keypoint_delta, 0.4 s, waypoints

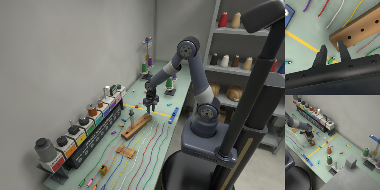R 45 744 869, 0 100 0, -84 0 -54, 31. Base. Camera 830, -1 57 82, 100 2 0

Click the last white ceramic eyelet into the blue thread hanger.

R476515506503499491495499508 B500500500
